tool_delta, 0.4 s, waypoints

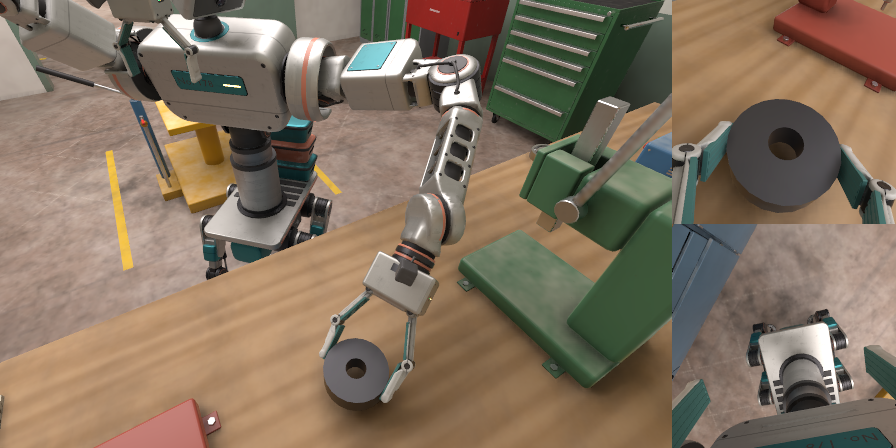R -377 282 782, 0 100 0, -96 0 27, 144. L 25 532 245, -48 60 -64, -81 -1 59, 99. Camera 1441, -1 68 73, 100 1 0

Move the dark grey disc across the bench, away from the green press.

R499501500500500500501 L506652503474501521490
